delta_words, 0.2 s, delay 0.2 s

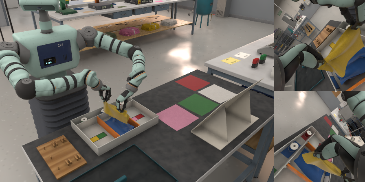R -180 694 1112, 0 100 0, 77 0 64, 0, tips 13 31 105, 16 41 105, 4 39 104. L -78 692 1007, 0 100 0, 77 0 64, 0, tips 13 -36 103, 16 -47 104, 4 -46 104. Base. Camera 856, 0 50 87, 100 0 0

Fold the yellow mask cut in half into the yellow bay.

R left 35 up 2 near 30 tipaway 0t502520492i500487494m500496498 L left 37 near 32 tipaway 0t502487495i500510496m500503499 B500500500
